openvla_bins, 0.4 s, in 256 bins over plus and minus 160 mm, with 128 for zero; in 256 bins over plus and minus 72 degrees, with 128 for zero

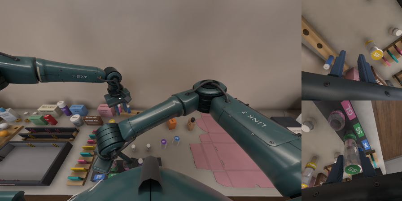R -163 233 394, -30 67 68, -20 66 -73, 33. L -157 58 545, 0 75 66, -83 36 -42, 28. Base. Head 0 41. Camera 1408, 0 -75 -66

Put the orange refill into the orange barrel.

128 140 139 128 128 128 69 128 128 128 128 128 128 65 128 128 128 128 128
